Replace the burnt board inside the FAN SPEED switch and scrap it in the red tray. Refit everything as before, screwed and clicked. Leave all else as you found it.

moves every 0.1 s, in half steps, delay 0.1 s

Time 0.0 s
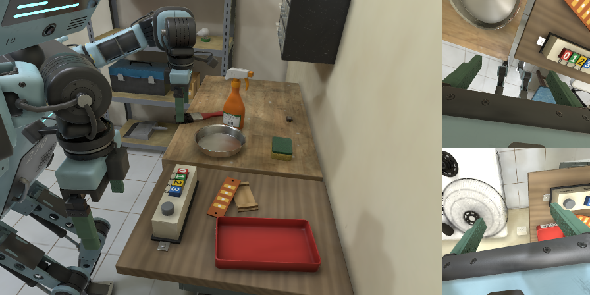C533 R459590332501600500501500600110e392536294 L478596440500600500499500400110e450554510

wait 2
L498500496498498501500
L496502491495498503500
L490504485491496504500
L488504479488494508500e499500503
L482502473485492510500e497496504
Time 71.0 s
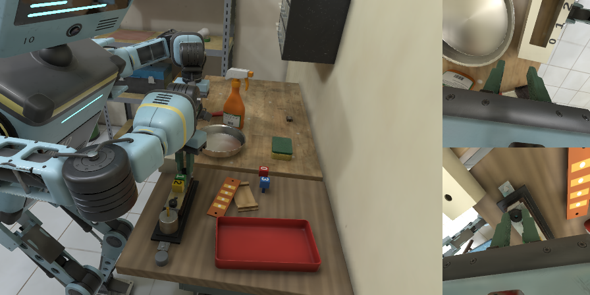C533 R482627411500600500589500454020e458577338 L482620480500600500401500514038e457576552

R500500500500500500509
hold
hold
R500500500500508500500
R500500500500546500500
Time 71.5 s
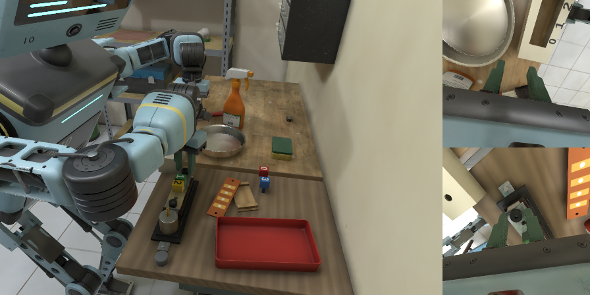C533 R482627411500600500588500452029e458577338 L482620480500600500401500514038e457576552

R500500500500586500500
R500500500500604500500e500492500
R500500500500608500500
R500500500499610498500
R500498500499610498500e499492498
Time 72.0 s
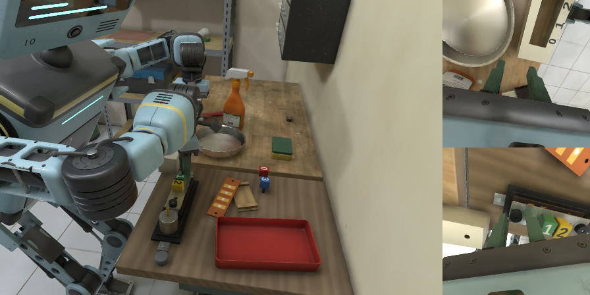C533 R482627411500600500524500403029e458576338 L482620480500600500401500514038e457576552

R500500500500608500500 Le498496501
R500500500500608500500
R500500500500608500500
R500502500498608501500e499494498
R500500500498608501500
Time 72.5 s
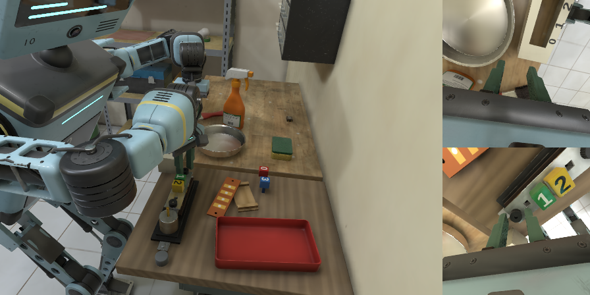C533 R482627411500600500422500437029e458574338 L482620480500600500401500514038e457576552

R500498500500608500500e499486503
R500498500499608498500
R500500500499608498500
R498502501500608500500e498492496
R500500500500608500500
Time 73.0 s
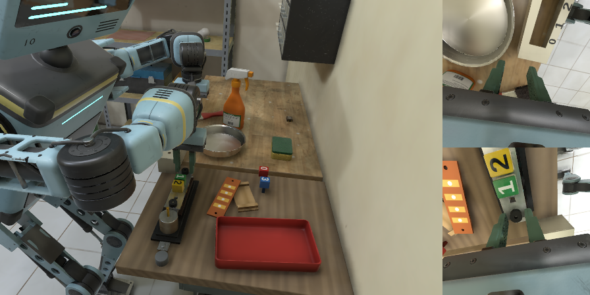C533 R482627411500600500403500524029e457572338 L482620480500600500401500514038e457576552

R500500500500608500500
R500500500500610500500e497486499
R500500500500610500500
R500498500499608498500
R500502500500608500500e497488499
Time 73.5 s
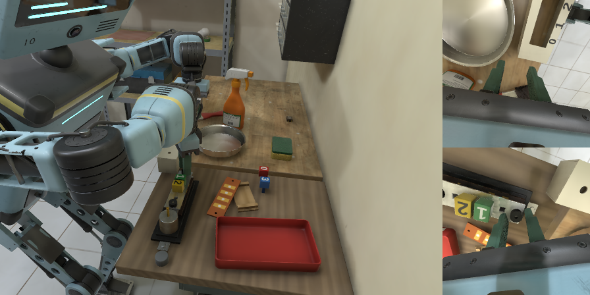C533 R482627411500600500481500598029e457568338 L482620480500600500401500514038e457576552

R500500500500608500500
R502500499500608500500e497482504
R500500500500608500500
R500500500500608500500
R500500500499608498500e497484504
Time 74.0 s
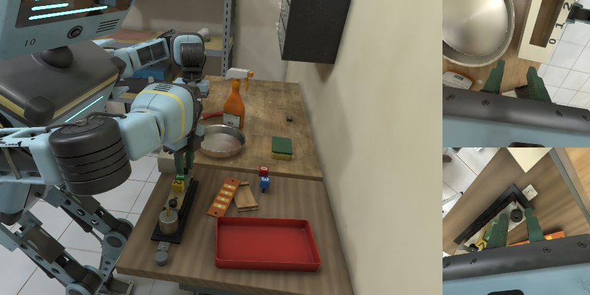C533 R482627411500600500574500567029e456564339 L482620480500600500401500514038e457576552

R500500500499608498500
R500498500500602500500e495478504
R500500500500564500500
hold
R500500500500502500500
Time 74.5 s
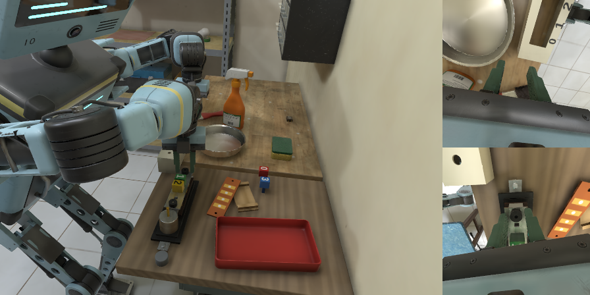C533 R482627411500600500600500504029e455560339 L482620480500600500401500514038e457576552

R500500500500500500487
hold
hold
hold
R500500500500492500495
R500500500500454500500
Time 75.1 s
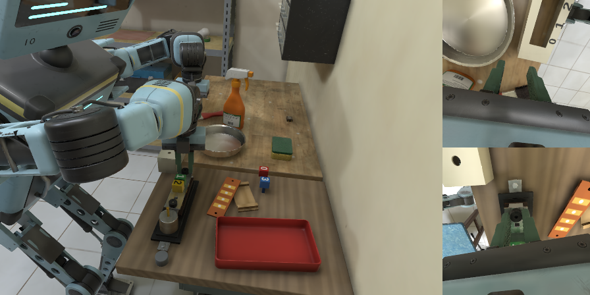C533 R482627411500600500600500504020e455560339 L482620480500600500401500514038e457576552

R500500500501414502500
R500500500501396502500e504516498
R500500500500392500500
R500500500500390500500
R500500500501392502500e502516495
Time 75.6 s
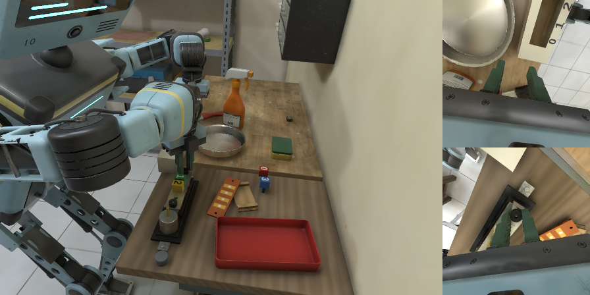C533 R482627411500600500563500578020e456565338 L482620480500600500401500514038e457576552

R498500501501392502500
R498500501500392500500
R498500501500392500500e500508496
R498500501501392502500
R497500499501392502500
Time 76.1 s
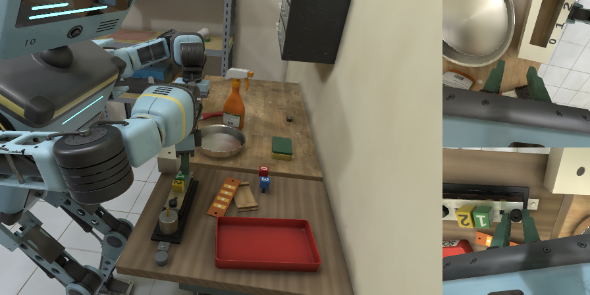C533 R482626411500600500466500594020e457568338 L482620480500600500401500514038e457576552

R499500498501392502500e502512499
R499500498501390502500
R499500498500390500500
R499500498500392500500e502506504
R499500498500392500500
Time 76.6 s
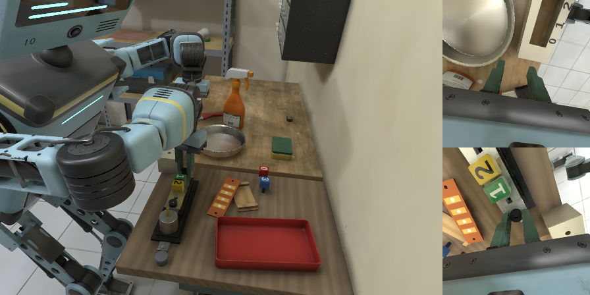C533 R482626411500600500402500519020e457572338 L482620480500600500401500514038e457575552

R499500498500392500500
R499500498498392501500
R500500500498392501500e502504504
R500500500501392502500
R500500500501392502500
